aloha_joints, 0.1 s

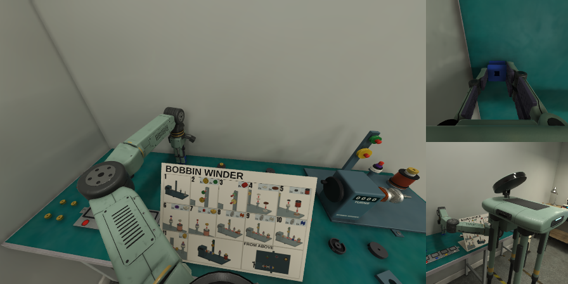R joints -61 95 88 73 85 93 79, 791 258 38, 2 -1 -100, -100 2 -2, 35. Torso joints 607. Base. Camera 243 12 552, 80 11 -58, 14 -99 0
[-1.073, 1.660, 1.532, 1.272, 1.492, 1.615, 1.385, 0.29, 0.607, 0.000, 0.000, 0.000]

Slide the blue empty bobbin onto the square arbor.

[-1.072, 1.666, 1.528, 1.270, 1.488, 1.620, 1.386, 0.25, 0.607, 0.000, 0.000, 0.000]
